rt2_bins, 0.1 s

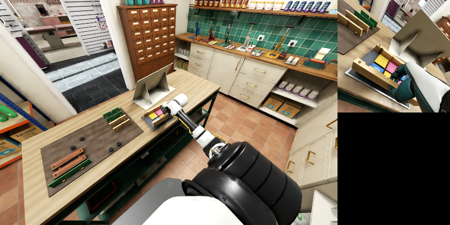R 498 -413 80, 2 0 -100, 100 -3 2, 11, tips 15 34 123, 24 60 125, 5 60 124, -10 43 56, -22 42 51. Base. Head -40 46. Camera 55 -57 693, 53 -45 -72, -64 -77 0

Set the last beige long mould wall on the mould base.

0 128 129 126 128 128 128 255 128 128 128 128 128 128 128 128 128 128 128 128 128 128 128 128 128 128 128 128
